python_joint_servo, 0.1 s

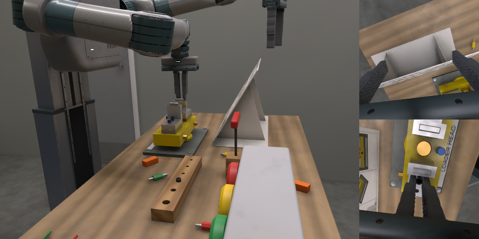R joints 79 4 -91 116 -101 93 10, 403 86 139, 0 0 -100, -98 -21 0, 12. L joints 103 31 -92 76 99 -97 46, 707 219 338, 0 0 -100, 0 -100 0, 128. Torso joints 774. Base. Camera 915 -899 387, -45 85 -27, 89 46 -4
right.servo_j([1.387, 0.078, -1.596, 2.032, -1.760, 1.617, 0.171])
right.gripper.move(0.012)
left.servo_j([1.792, 0.543, -1.599, 1.331, 1.733, -1.698, 0.796])
left.gripper.move(0.128)
torso.move(0.774)
base.move(0.000, 0.000, 0.000)

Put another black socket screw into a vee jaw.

right.servo_j([1.376, 0.079, -1.607, 2.029, -1.775, 1.610, 0.168])
right.gripper.move(0.000)
